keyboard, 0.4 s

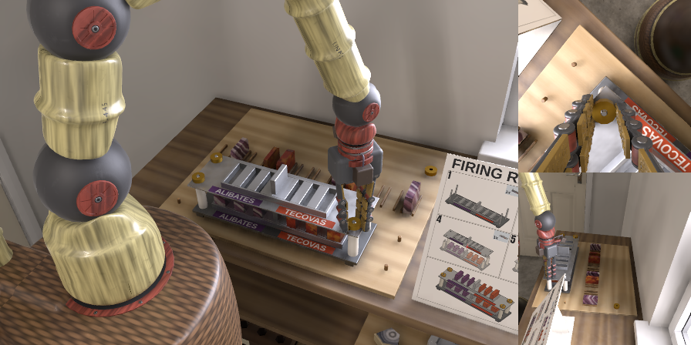R 127 828 846, 1 100 0, -96 0 -28, 26. Base. Camera 956, -5 63 77, 100 8 0

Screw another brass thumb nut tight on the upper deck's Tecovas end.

> z12
